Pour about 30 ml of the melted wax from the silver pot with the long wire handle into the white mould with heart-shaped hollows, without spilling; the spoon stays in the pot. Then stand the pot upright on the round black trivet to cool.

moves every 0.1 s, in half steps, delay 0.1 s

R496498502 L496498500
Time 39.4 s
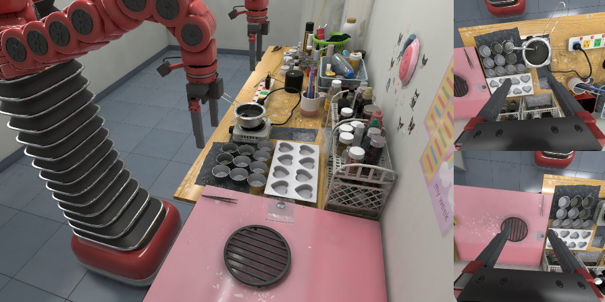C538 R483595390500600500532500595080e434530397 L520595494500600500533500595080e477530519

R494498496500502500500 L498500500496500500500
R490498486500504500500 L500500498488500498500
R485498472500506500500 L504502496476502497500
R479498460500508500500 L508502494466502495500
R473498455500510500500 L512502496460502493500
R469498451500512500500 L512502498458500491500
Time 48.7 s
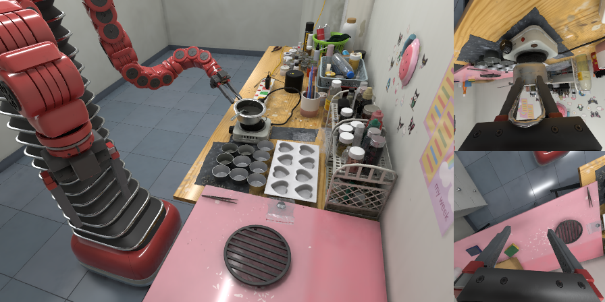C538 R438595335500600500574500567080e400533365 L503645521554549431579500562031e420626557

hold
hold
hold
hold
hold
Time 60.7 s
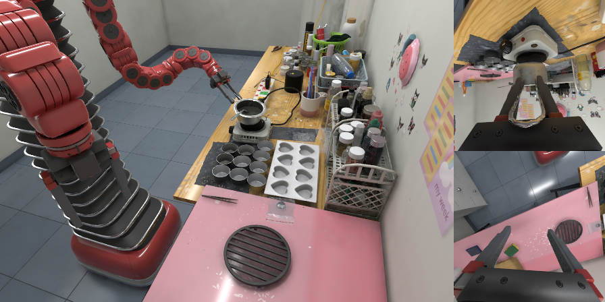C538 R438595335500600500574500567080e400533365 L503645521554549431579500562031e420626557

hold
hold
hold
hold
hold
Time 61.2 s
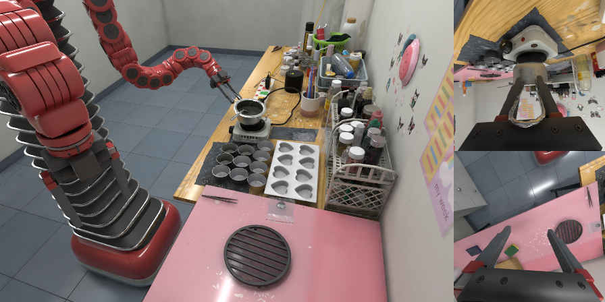C538 R438595335500600500574500567080e400533365 L503645521554549431579500562031e420626557

hold
hold
hold
hold
hold
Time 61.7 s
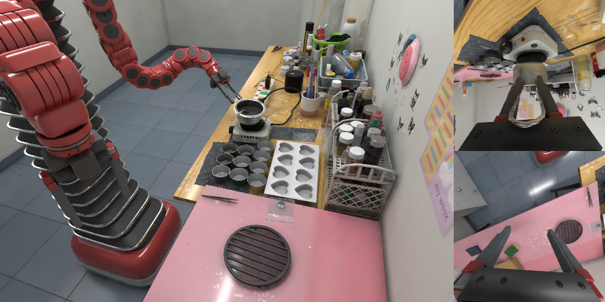C538 R438595335500600500574500567080e400533365 L503645521554549431579500562031e420626557

hold
hold
hold
hold
hold
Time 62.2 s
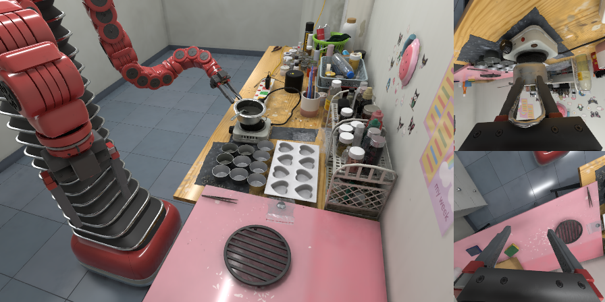C538 R438595335500600500574500567080e400533365 L503645521554549431579500562031e420626557

hold
hold
hold
hold
hold
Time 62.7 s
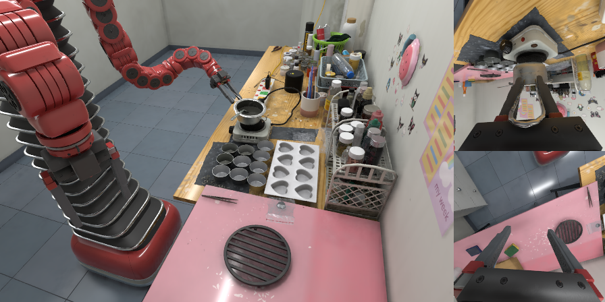C538 R438595335500600500574500567080e400533365 L503645521554549431579500562031e420626557

hold
hold
hold
hold
hold
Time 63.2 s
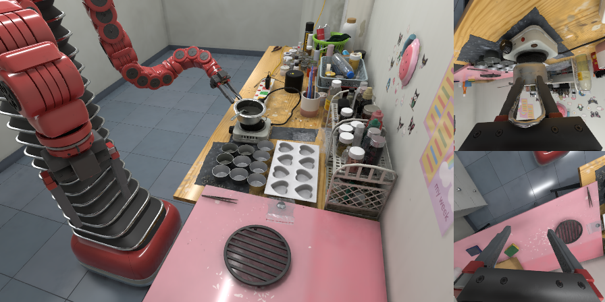C538 R438595335500600500574500567080e400533365 L503645521554549431579500562031e420626557

hold
L500496494496498496500
L502494484494498494500
L503494470492496492500
L505492456490494492500
